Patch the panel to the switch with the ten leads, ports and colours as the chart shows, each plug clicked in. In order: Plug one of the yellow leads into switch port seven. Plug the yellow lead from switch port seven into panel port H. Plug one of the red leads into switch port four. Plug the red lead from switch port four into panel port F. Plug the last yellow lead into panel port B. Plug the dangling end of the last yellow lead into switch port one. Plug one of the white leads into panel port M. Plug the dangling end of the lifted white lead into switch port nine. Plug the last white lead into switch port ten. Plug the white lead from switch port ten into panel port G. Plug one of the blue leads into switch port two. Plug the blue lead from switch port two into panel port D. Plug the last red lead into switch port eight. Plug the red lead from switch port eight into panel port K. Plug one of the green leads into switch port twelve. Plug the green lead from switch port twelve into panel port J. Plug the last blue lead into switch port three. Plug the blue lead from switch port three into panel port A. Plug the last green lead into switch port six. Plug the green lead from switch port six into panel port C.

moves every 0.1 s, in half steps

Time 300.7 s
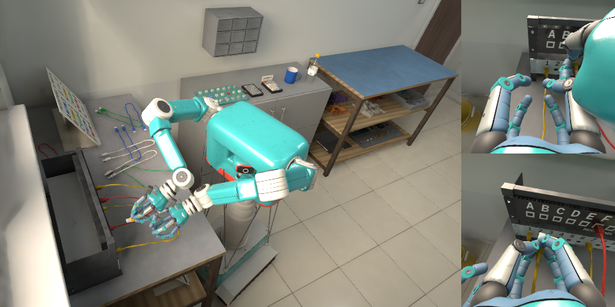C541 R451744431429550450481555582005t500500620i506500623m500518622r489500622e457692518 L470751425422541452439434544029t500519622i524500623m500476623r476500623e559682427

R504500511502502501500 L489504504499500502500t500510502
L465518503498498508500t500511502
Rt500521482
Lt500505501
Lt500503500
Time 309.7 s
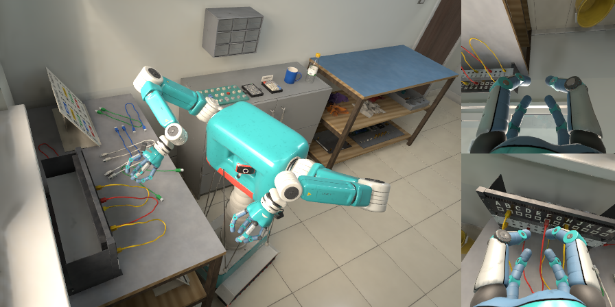C541 R443724466437559449479550584036t500475623i525500623m500525623r475500623e443678552 L538710397449582475583540461036t500525623i525500623m500475623r475500623e636676421

R455454612498494490500 L504496502
R455454614498496490500e486502649
R456456610498496490500
R462458599498496490500
R467466584500496491500
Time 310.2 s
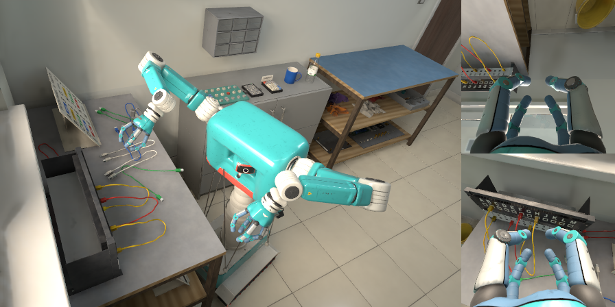C541 R432713495445563445480554582036t500475623i525500623m500525623r475500623e440680591 L538710398449582474583540462036t500525623i525500623m500475623r475500623e637676421

R476474557499498493500
R486484533
R494492517
R499496506500500500500
hold
hold
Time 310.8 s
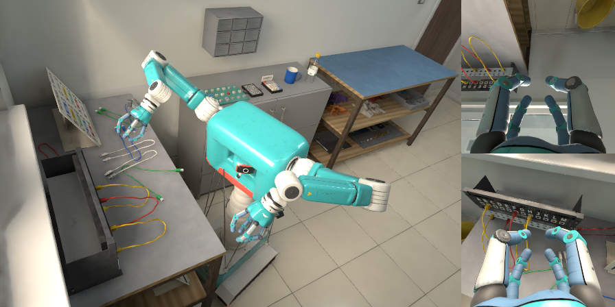C541 R429710501447564444480554582036t500475623i525500623m500525623r475500623e442683602 L538710398449582474583540462036t500525623i525500623m500475623r475500623e637676421

hold
hold
L500498500
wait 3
B500500495
B499500482
